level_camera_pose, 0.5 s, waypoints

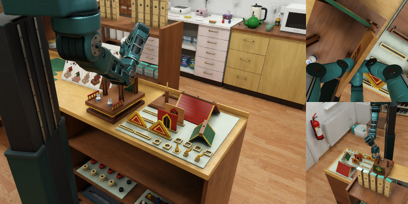R -118 545 1273, -5 100 5, 81 7 -58, 2, tips 0 -14 153, 6 4 151, -7 4 150. Base. Camera 1627, 1 50 87, 100 -2 0
R470636568495600505581507442002t500500500i500500500m500500500 B500500500

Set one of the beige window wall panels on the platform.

R471649568495600505581507442000t500514493i491492493m508493494
